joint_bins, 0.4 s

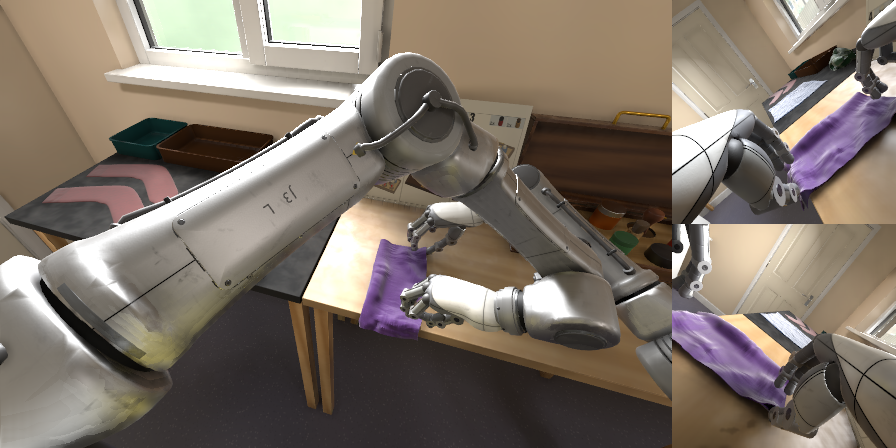R joints 55 31 -39 77 104 -71 -59, 676 -26 31, -4 34 -94, -13 93 34, 24, tips 15 31 134, 25 71 135, 7 71 135, -11 44 71. L joints 110 -1 -113 75 -75 106 -14, 475 -37 55, 6 34 -94, -17 -92 -34, 25, tips 15 -30 134, 25 -71 136, 7 -71 135, -11 -44 71. Torso joints 642. Base. Head 17 41. Camera 137 23 548, 71 22 -66, 29 -96 0

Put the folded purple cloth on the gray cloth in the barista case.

130 131 130 131 130 126 132 60 128 128 128 128 128 128 128 128 128 128 128 128 143 134 130 136 137 128 123 70 128 129 128 128 127 127 127 127 128 128 128 128 128 128 128 128 128 128
